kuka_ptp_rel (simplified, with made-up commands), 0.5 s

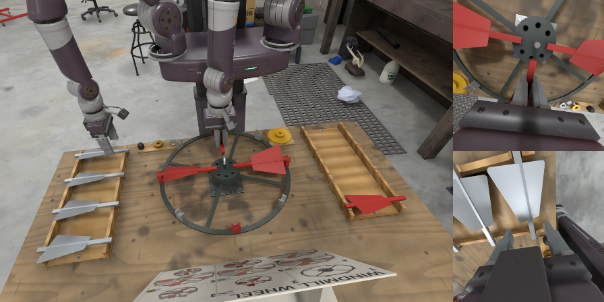R joints 60 30 47 103 -18 0 49, 199 -428 83, 0 1 -100, -100 1 0, 68. L joints -46 36 28 106 -1 9 -133, 294 -52 121, 1 -1 -100, 1 -100 1, 11. Torso joints 875. Base. Camera 876 -111 672, -70 9 -71, 15 99 -2

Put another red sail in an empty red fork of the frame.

R: PTP_REL {A1 0.03, A2 0.14, A3 -0.18, A4 0.08, A5 -0.02, A6 -0.03, A7 -0.02}
L: PTP_REL {A1 -0.21, A2 2.45, A3 0.73, A4 -1.72, A5 -0.06, A6 -1.46, A7 0.26}
L: GRIP(0.0)
